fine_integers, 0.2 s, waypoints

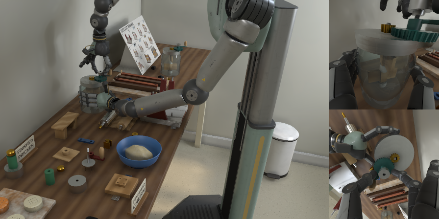R 593 -176 196, 1 -1 -100, 79 -61 1, 33, tips 0 -26 145, 23 100 131, 0 24 147, -23 102 129. L 628 -165 86, 61 -79 -9, -79 -61 1, 114, tips 0 67 146, 23 -65 147, 0 -65 147, -23 -65 147. Base. Camera 475 1311 792, -11 -88 -47, -99 10 6
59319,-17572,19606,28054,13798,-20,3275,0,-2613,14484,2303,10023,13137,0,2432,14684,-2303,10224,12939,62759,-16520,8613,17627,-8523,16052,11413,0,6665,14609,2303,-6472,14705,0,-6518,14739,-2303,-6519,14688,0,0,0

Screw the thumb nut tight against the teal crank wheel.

59295,-17598,19604,28055,13800,-18,3293,0,-2603,14485,2303,10223,12937,0,2381,14641,-2303,10160,12970,62680,-16604,8614,17635,-8508,16063,9934,0,4338,14964,2303,-5117,14967,0,-5180,15001,-2303,-5149,14952,-9,4,-2
